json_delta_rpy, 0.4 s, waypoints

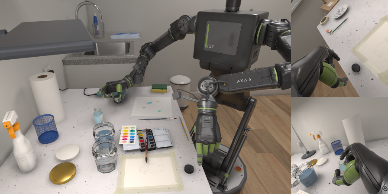R 551 -314 108, 76 47 -45, 62 -73 28, 18, tips 17 22 107, 17 68 108, 6 44 74, -10 41 66, -21 39 60. L 563 173 81, 0 0 -100, -84 -54 0, 38, tips 15 -11 124, 15 -84 126, 6 -43 72, -10 -41 62, -21 -40 56. Camera 1053 384 565, -65 -60 -47, -67 74 -2

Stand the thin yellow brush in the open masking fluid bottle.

{"right": {"position": {"x": -30.9, "y": 44.4, "z": 21.8}, "rotation": {"roll": -9.6, "pitch": -1.2, "yaw": 23.3}, "grip": 0.15, "thumb": {"thumb_x": 0.0, "thumb_y": 2.2, "thumb_z": -0.7}, "index": {"index_x": 1.0, "index_y": -5.2, "index_z": -1.5}, "middle": {"middle_x": 0.0, "middle_y": 0.0, "middle_z": 0.1}, "ring": {"ring_x": 0.0, "ring_y": -0.1, "ring_z": -0.8}, "little": {"little_x": 0.2, "little_y": 0.0, "little_z": 0.1}}, "left": {"position": {"x": -33.8, "y": 42.2, "z": 60.7}, "rotation": {"roll": 0.0, "pitch": 0.2, "yaw": 0.0}, "thumb": {"thumb_x": 0.0, "thumb_y": 0.4, "thumb_z": 0.0}, "index": {"index_x": 0.0, "index_y": 0.4, "index_z": 0.0}, "middle": {"middle_x": 0.3, "middle_y": 0.1, "middle_z": 2.2}, "ring": {"ring_x": 0.0, "ring_y": 0.1, "ring_z": 3.6}, "little": {"little_x": 0.5, "little_y": 0.4, "little_z": 2.9}}}
